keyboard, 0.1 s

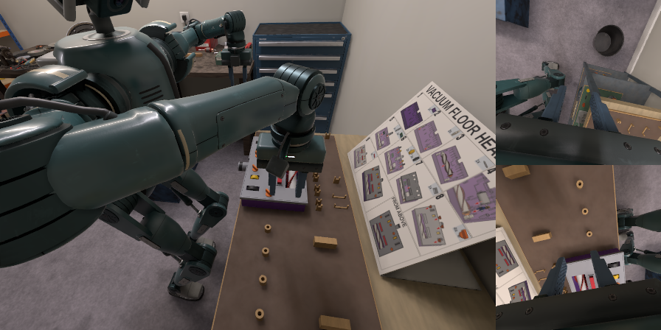R 64 338 304, 0 100 0, -99 0 15, 40. L -50 342 889, 0 100 1, 99 0 -14, 40. Base. Camera 507, -3 66 75, 100 4 0

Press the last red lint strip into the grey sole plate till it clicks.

esc
